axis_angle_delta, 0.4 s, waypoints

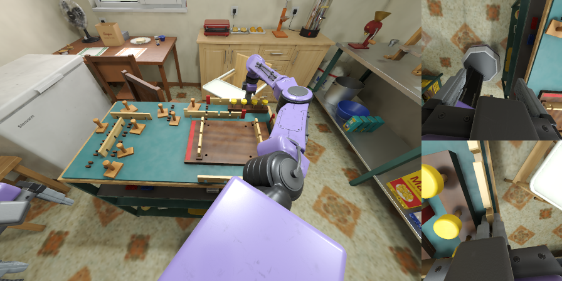R 360 -763 46, 0 0 -100, 57 -82 0, 9. L 370 110 251, 0 0 -100, 48 -88 0, 94. Base. Head -52 52. Camera 96 -60 563, 38 -49 -78, -79 -61 0

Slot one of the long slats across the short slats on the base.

right position: -1.4 3.4 9.1; rotation: 0.19 -0.79 0.58 0.1; gripper: 0.0
left position: 0.0 0.0 0.0
base: 0.0 0.0 0.0
